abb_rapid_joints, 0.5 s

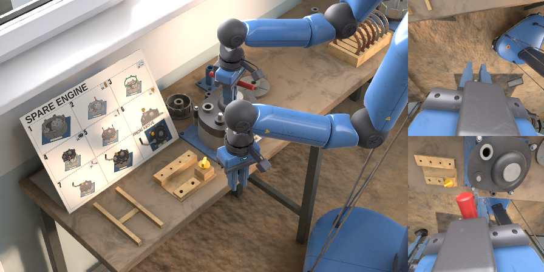R joints -34 31 72 0 -104 48, 522 84 215, 0 -1 -100, -24 -97 1, 10. L joints 21 6 104 0 -110 -69, 441 355 187, 0 0 -100, -74 -67 0, 19. Torso joints 830. Base. Camera 245 1430 1402, 18 -70 -70, -97 -25 0
T_ROB_R: MoveAbsJ [-34.3,30.8,72.4,-0.2,-103.6,47.9], vmax, fine, tool0;
T_ROB_R: g_MoveTo 9.5;
T_ROB_L: MoveAbsJ [21.0,6.1,103.7,-0.2,-109.8,-68.7], vmax, fine, tool0;
T_ROB_L: g_MoveTo 18.5;
Set_torso [830.4];
Set_base [0.0,0.0,0.0];

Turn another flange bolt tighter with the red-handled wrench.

T_ROB_R: MoveAbsJ [-34.5,32.1,70.5,0.1,-102.7,43.5], vmax, fine, tool0;
T_ROB_R: g_MoveTo 0.0;
T_ROB_L: MoveAbsJ [21.1,6.1,103.6,-0.1,-109.8,-68.8], vmax, fine, tool0;
